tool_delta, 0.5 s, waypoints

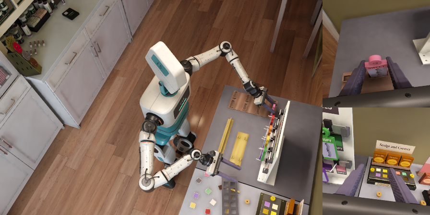R 207 1617 579, 85 41 -33, -36 0 -93, 63. L 541 1811 1108, 67 69 -27, -38 0 -93, 51. Base. Camera 1897, -11 83 54, 99 13 0

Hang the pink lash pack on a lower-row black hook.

R500500500499500500500 L517503483500499500497 B500500500
